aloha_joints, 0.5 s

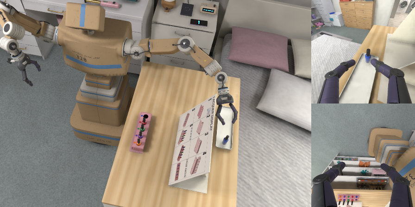R joints 162 32 -125 99 -70 60 -24, 372 -225 161, -2 26 -97, -100 -1 2, 89, tips 0 -53 146, 0 52 147. L joints 23 112 -45 57 -6 30 -156, 392 852 110, 80 33 -51, 38 -92 0, 37, tips 0 27 146, 0 -27 147. Torso joints 267. Base. Camera 1257 553 1404, -57 -6 -82, -19 98 5
[0.398, 1.959, -0.794, 1.000, -0.097, 0.525, -2.728, 0.30, 0.000, 0.027, 0.146, 0.000, -0.027, 0.147, 2.824, 0.552, -2.181, 1.720, -1.228, 1.045, -0.418, 0.70, 0.000, -0.053, 0.146, 0.000, 0.052, 0.147, 0.267, 0.000, 0.000, 0.000]

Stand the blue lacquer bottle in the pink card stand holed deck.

[-0.092, 1.911, -0.345, 0.819, -0.080, 0.536, -2.664, 0.30, 0.000, 0.028, 0.146, 0.000, -0.027, 0.147, 2.826, 0.553, -2.180, 1.721, -1.229, 1.047, -0.418, 0.70, 0.000, -0.053, 0.146, 0.000, 0.053, 0.147, 0.267, 0.000, 0.000, 0.000]
